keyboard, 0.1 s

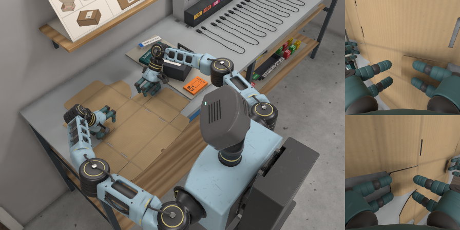R -166 1112 1014, -37 82 -44, -53 -57 -63, 35, tips 19 -25 110, 19 26 111, -19 26 111, -19 -25 110. L -310 1105 844, 36 83 44, -53 56 -63, 35, tips 19 24 110, 19 -26 111, -19 -26 111, -19 24 110. Base. Camera 1122, -3 78 63, 100 3 0

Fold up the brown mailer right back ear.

R> a1 r10 s2 z2 thumb 0 -1 0 L> z6
